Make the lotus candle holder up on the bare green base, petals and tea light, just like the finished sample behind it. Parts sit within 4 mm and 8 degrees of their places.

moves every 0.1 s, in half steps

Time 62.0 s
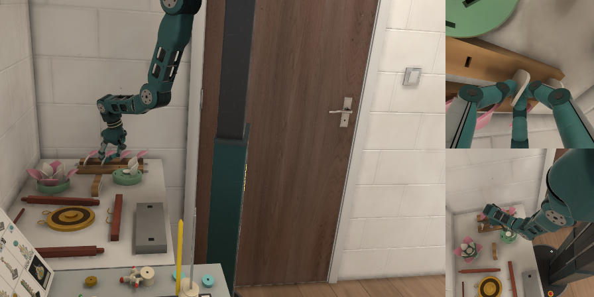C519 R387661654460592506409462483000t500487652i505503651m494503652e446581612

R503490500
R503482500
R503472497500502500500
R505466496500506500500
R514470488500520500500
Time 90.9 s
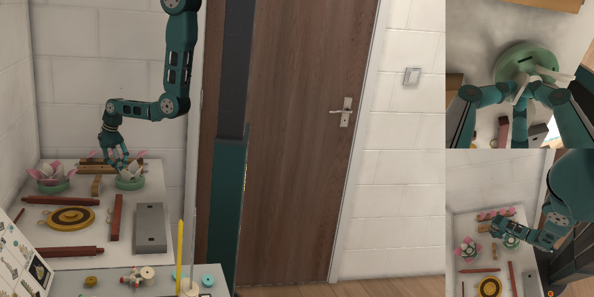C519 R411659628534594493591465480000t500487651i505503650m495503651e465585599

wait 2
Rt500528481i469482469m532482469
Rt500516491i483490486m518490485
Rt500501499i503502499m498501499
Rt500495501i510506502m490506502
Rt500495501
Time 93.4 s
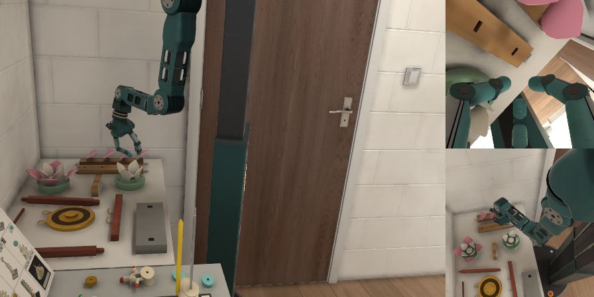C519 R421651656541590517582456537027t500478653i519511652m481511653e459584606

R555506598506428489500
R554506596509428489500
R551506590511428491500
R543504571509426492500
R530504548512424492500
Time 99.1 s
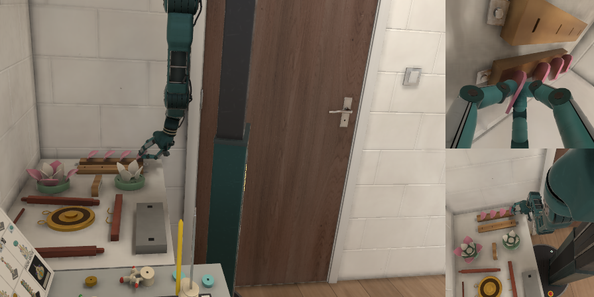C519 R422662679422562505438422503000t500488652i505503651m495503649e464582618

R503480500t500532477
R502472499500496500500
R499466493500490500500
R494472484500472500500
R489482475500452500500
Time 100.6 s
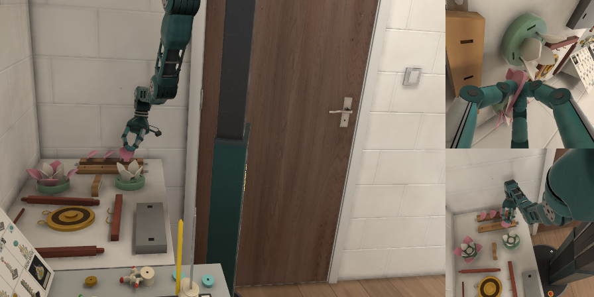C519 R415647652491564424495423436000t500488652i505503651m495503649e451577630

R481484456500428500500
R485488461500438500500
R488492474501456502500
R493494485498476501500
R498498494498490501500
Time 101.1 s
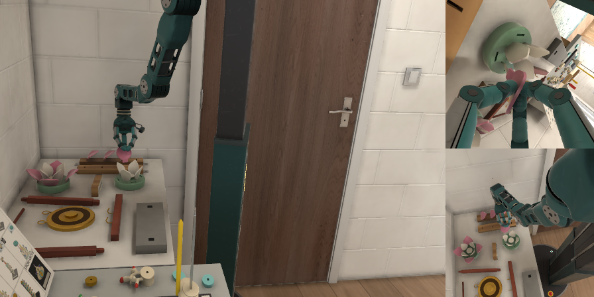C519 R412645645523564427522423440000t500488652i505503651m495503649e443576627

hold
hold
hold
R502506499500502500500
R503514497
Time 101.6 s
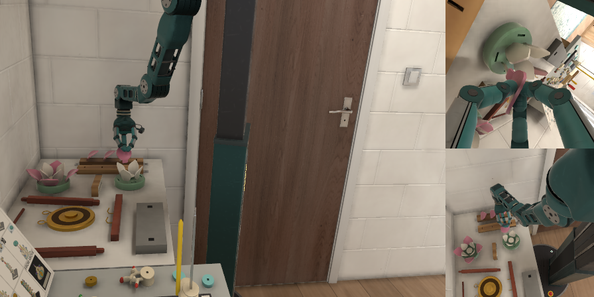C519 R412646644523564427522423440000t500488652i505503651m495503649e443576627

R505526493500502500500
R505536493500502500500
R503536495500502500500
R503530497
R502522499501502502500
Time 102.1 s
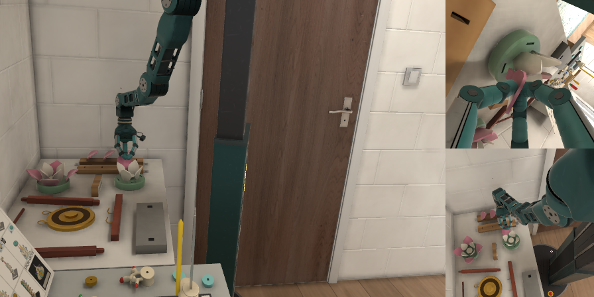C519 R414654643522564426521423440000t500488652i505503651m495503649e442575629

R500514500
R500506500
hold
hold
hold
R500502500
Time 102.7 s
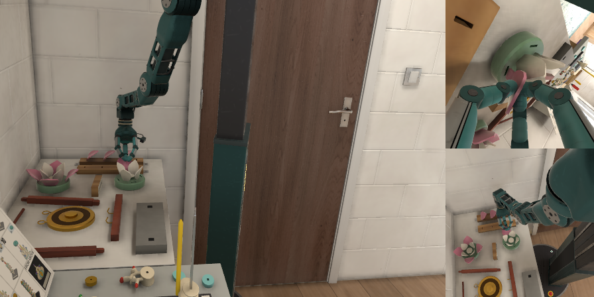C519 R413655643521564426521423439000t500488652i505503651m495503649e442575629

R500502500497500500500
R498504501
R498506501
R500510500
R500510500
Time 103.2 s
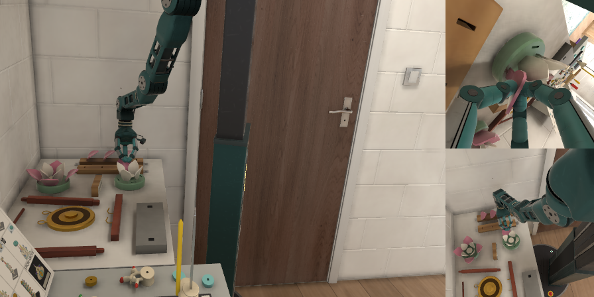C519 R413657643521563425521422441000t500488652i505503651m495503649e440573631

R500510500
R500510500
R500510500
R500510500
R500508500
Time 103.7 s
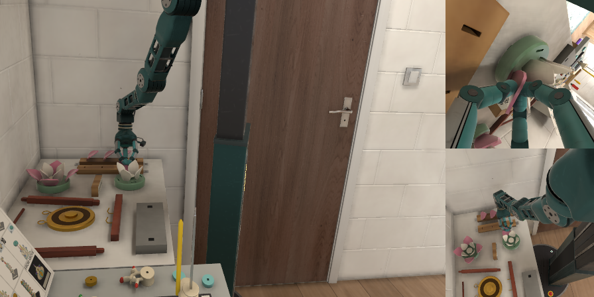C519 R413660643521563425521422441000t500488652i505503651m495503649e439572633

hold
hold
Rt500525484i471484474m526485477
Rt500509496i489494493m510494494
Rt500499500i501500500m499500500
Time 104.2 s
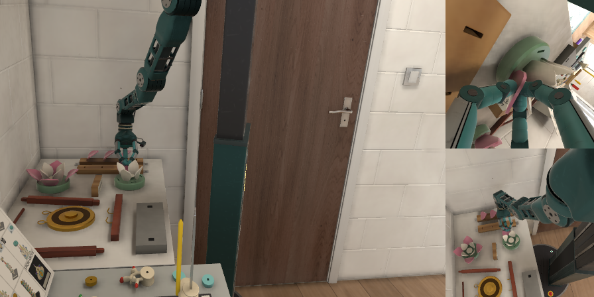C519 R413660643521563425521423440000t500487652i506503651m495503650e438571634

Rt500499500
Rt500499499i501501499m499501499
Rt500499499i501501499m498501499
Rt500496500i505503500m495503501
Rt500495500i508505501m493504502
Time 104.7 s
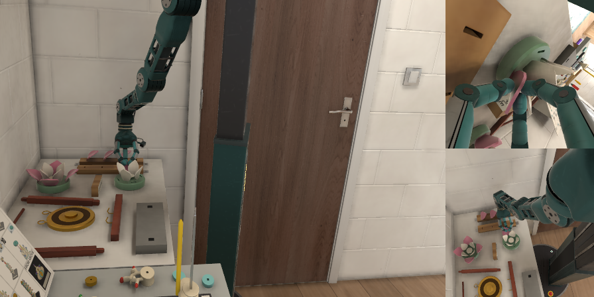C519 R413660643521563425521423440010t500482652i510506651m490506650e438571634

Rt500497500i509505501m493504502
Rt500501500i505503501m496502502
Ri501501500
hold
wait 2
R498498501i499500500
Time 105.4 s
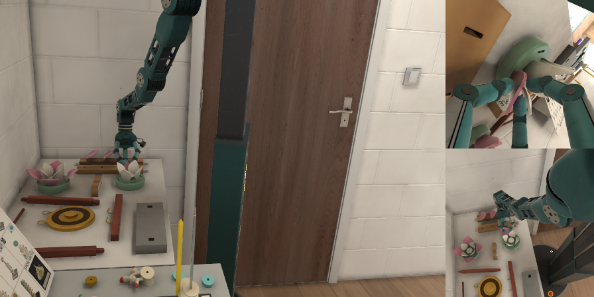C519 R413660643521563425521423440019t500482652i516509652m485509652e438571634

R498496507
R498494510
R498492510502500499500
R498492507
R498494507
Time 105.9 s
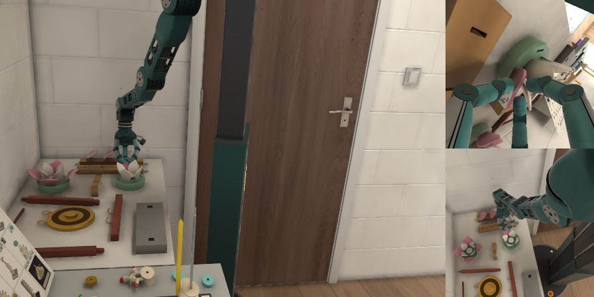C519 R413658645522564426521423440019t500482652i515509652m485509652e438571635

R499494508
R498492510
R498492510
R498494510502500499500
R498494507
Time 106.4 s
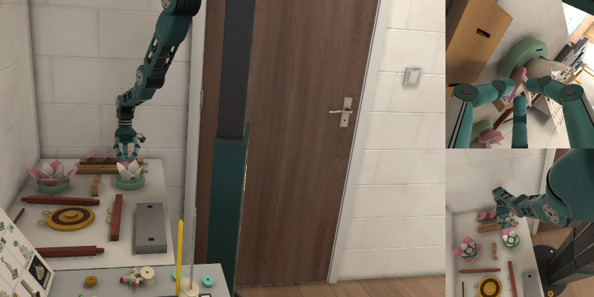C519 R412657648522564426520423439019t500482652i515509652m485509652e437569636

R498492507
R499492508
R499494508
R499494508
R498492510503500500500
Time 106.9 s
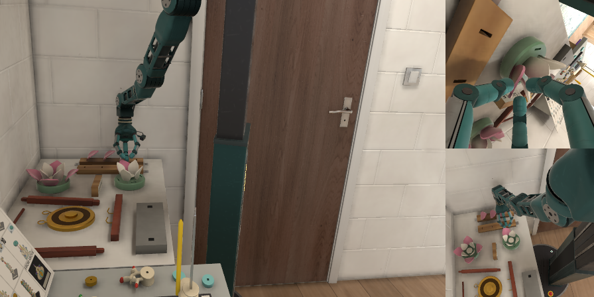C519 R412655650522564426520423439019t500482652i515509652m485509652e437569638

R497494508
hold
R500498500
hold
hold
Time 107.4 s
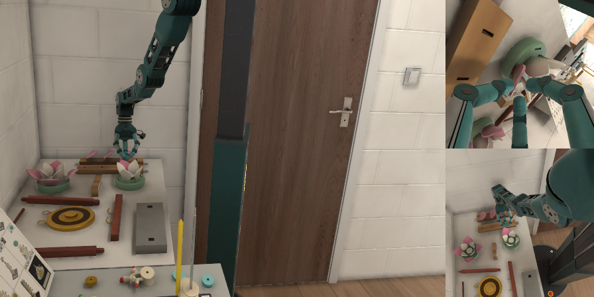C519 R412654651522565427520424438019t500482652i515509652m485509652e437569637

R500496500
R500494500500502500500
R500494500500508500500
R502496499499518498500t500497500i503502500m497502500
R504498499499538498500t500495500i504502500m496503500
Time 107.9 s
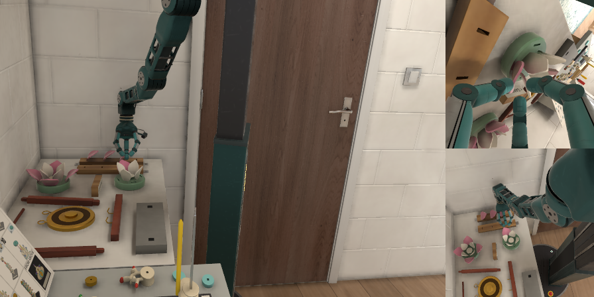C519 R412653650515564425514424437022t500481652i517510652m484509652e439570636

R506500500497558500500t500496500
R507500499497570500500
R507500499497574500500
R506500498497574500500
R504500502498574501500
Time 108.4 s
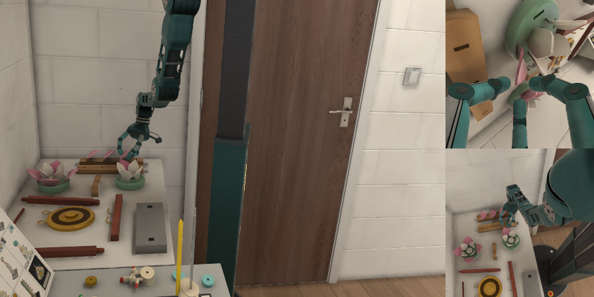C519 R412653651466563430473422443028t500478652i519511652m481511652e452578627

R507500518497574500500
R510500539497574500500
R514502572498574501500
R517502596498574501500
R516502602498568501500
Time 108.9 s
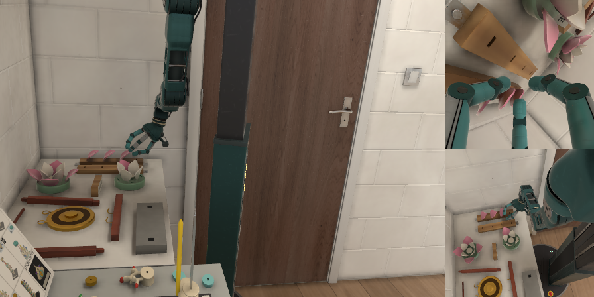C519 R414653668429562466444421473028t500478652i519511652m481511652e460581622

R513502592498558501500
R502506561500540500500
R492510531502522499500
R487512509
R487510500500502500500
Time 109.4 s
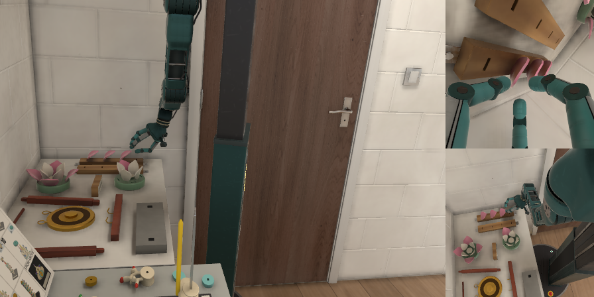C519 R414655680422561485440421488028t500478652i519511652m481511652e461579628

hold
hold
hold
R500500497
R497502497
R490508498
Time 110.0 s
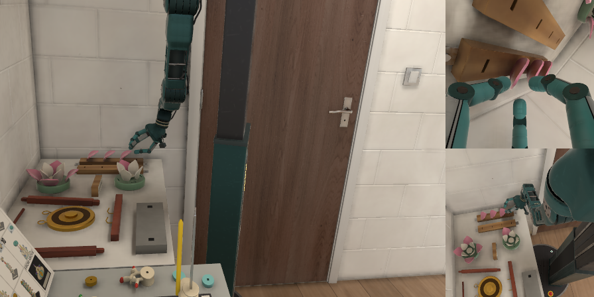C519 R413656680422561485440421489028t500478652i519511652m481511652e460579628

R480516499
R472522495
R471524494
R475520495
R482514497
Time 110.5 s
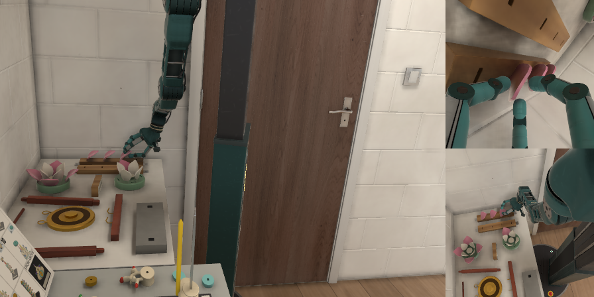C519 R406661679422561485440421489028t500478652i519511652m481511652e457577632

R492508497
hold
hold
Rt500502500i498499500m502499500
Rt500504500i496498500m504498500
Rt500504500
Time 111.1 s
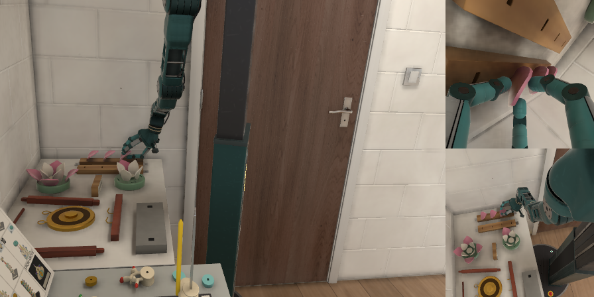C519 R405662678422561485440421489024t500480652i518510652m482510652e456577632

Rt500504500i496498500m504498500
Rt500504500i496498500m504498500
Rt500504500i496498500m504498500
Rt500504500i496498500m504497500
Rt500505500i496498500m504497500
